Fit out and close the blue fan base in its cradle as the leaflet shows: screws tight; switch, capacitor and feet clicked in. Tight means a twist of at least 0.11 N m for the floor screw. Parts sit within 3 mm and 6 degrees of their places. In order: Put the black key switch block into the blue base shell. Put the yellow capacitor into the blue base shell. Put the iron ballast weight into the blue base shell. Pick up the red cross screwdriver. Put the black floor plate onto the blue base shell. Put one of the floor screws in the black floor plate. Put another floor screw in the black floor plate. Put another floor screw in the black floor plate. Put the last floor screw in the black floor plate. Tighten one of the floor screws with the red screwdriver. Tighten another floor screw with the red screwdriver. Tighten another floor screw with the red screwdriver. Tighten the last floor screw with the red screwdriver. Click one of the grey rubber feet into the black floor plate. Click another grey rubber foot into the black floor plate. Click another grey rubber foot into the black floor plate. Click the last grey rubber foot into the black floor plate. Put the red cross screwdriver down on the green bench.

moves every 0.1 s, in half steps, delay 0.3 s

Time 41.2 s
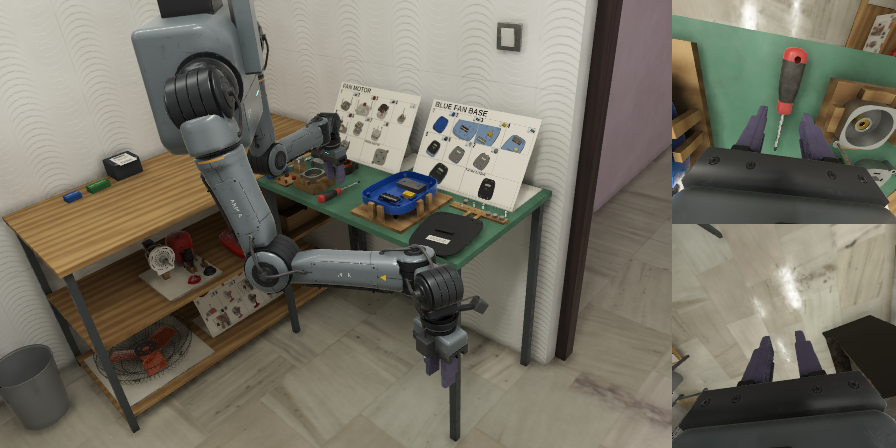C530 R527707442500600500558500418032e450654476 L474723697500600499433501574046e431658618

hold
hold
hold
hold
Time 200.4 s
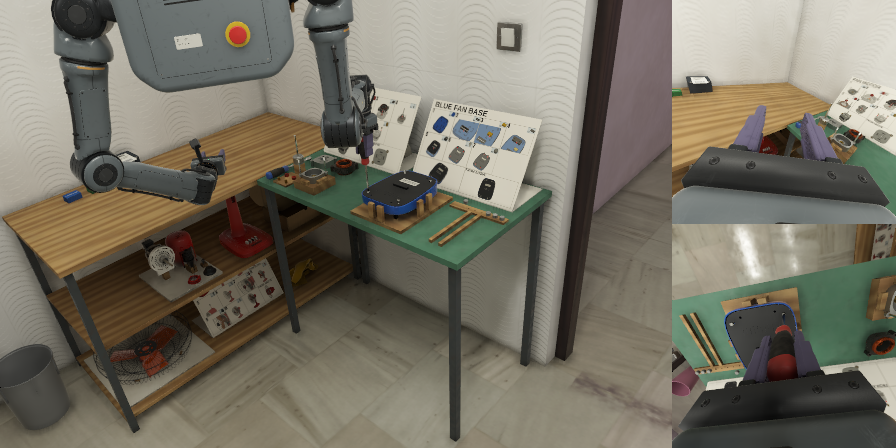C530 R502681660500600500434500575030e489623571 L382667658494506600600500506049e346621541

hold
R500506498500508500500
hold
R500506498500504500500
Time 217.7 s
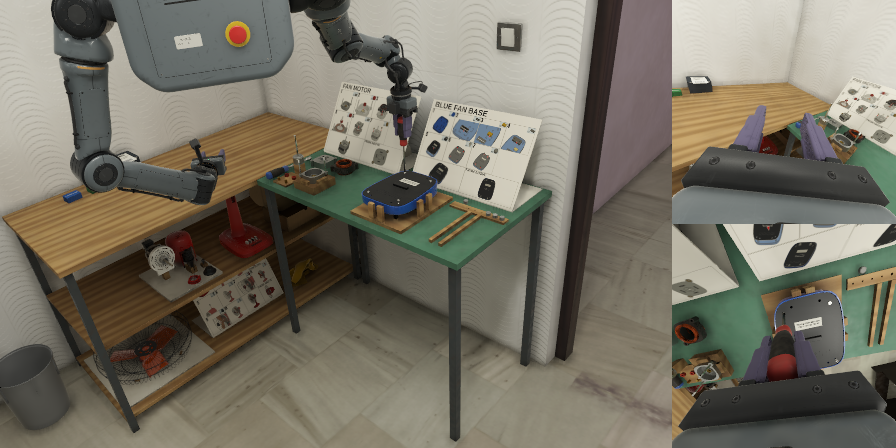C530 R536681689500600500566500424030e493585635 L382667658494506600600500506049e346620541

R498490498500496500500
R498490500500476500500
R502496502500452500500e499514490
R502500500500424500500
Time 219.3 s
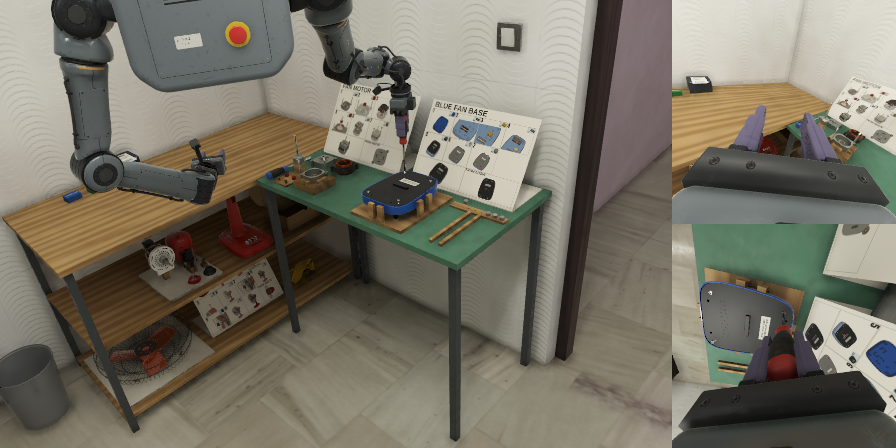C530 R535679689501600500529500596030e493598624 L382667658494506600600500506049e346621541

R500500500500390500500
R502500500500390500500
R502500500500392502500
R500500500500392502500
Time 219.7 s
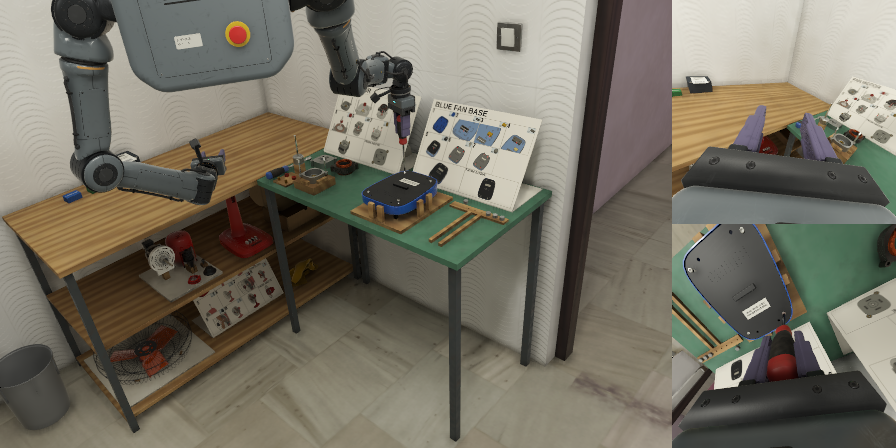C530 R535679689500600500440500580030e497606614 L382667657494506600600500506049e346620541

R500498500502390500500
R500500500502390500500
R500500500500392500500
R500498502500392500500
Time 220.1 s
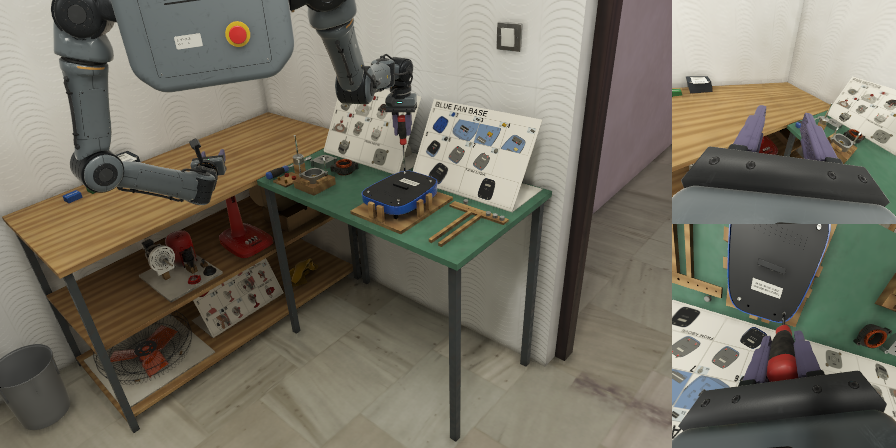C530 R535679689500600500400500508030e500610608 L382667658494506600600500506049e346620541

R502500500500392502500
R502500500500392502500
R500500500502390500500
R500500500502390500500
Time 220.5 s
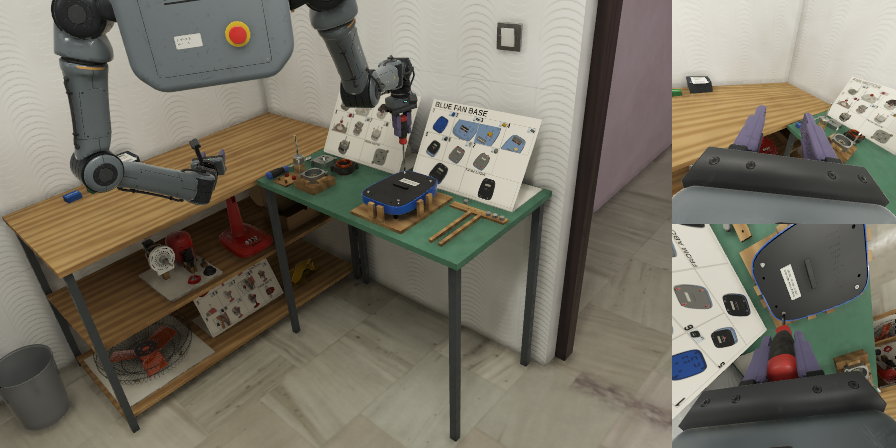C530 R535679689500600500427500432030e504611605 L382667657494506600600500506049e346620541

R500498500500392500500
R500498502500392502500
R500500502500394502500e521488510
R500500500500414500500
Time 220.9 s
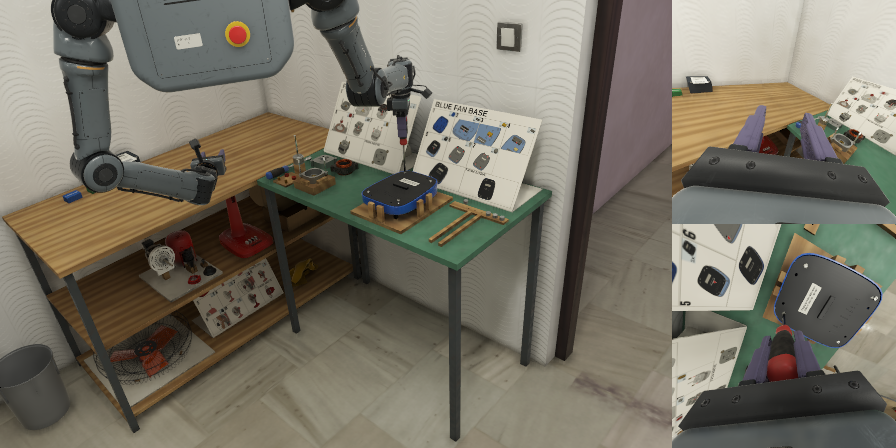C530 R535679689500600500502500400030e508610605 L382667657494506600600500506049e346620541

R500500498500440500500
R500498500500468500500
R500498502500490500500
hold
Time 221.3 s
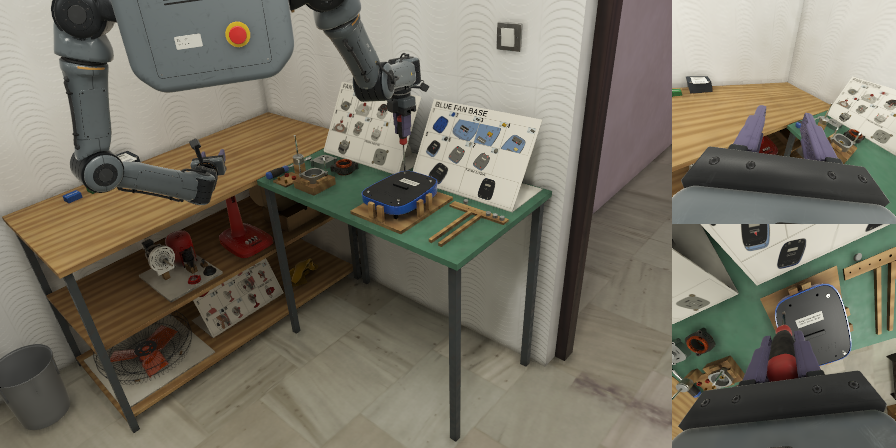C530 R535679689500600500562500421030e512607607 L382667657494506600600500506049e346621541

R500500500
hold
hold
hold
hold
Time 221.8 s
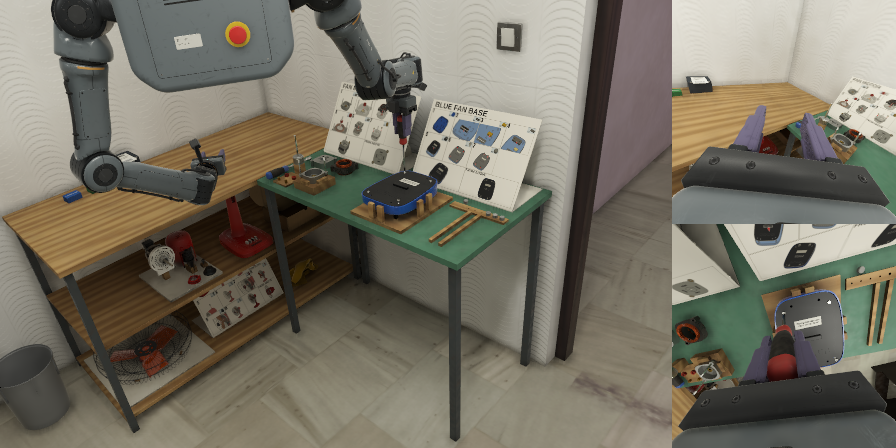C530 R535679689500600500565500424030e513607607 L382667657494506600600500506049e346621541

R502508500
R502514500500504500500
R502510500500524500500
R500506500500548500500
R498506498500578500500
R498506498500602500500
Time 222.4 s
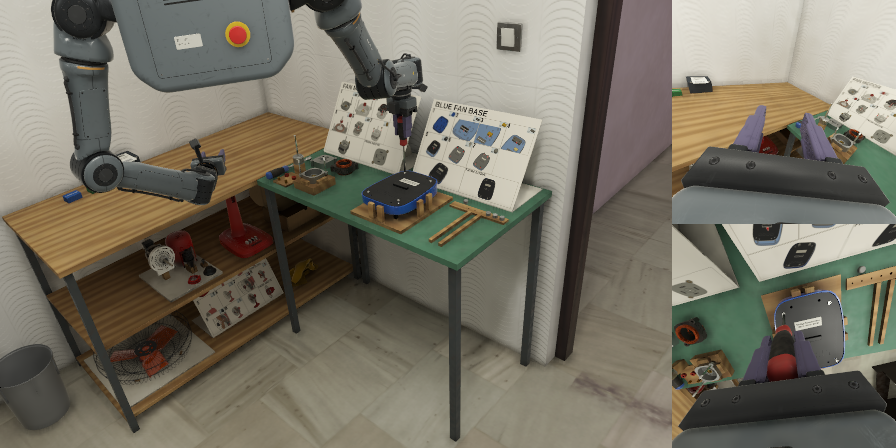C530 R536681689500600500563500422030e513607608 L382667658494506600600500506049e346621541

R498506498500612500500
R498506498502614500500
R498506498502614500500
R500506500502614500500
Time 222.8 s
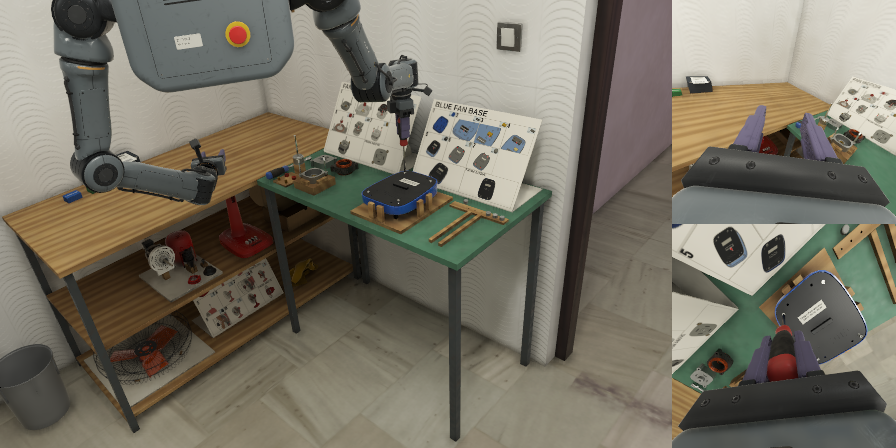C530 R536681689500600499505499400030e508609606 L382667658494506600600500506049e346621541

R500506500502614500500
R500506500502616500500
R500506500502616500500
R500506500502614500500e476494518
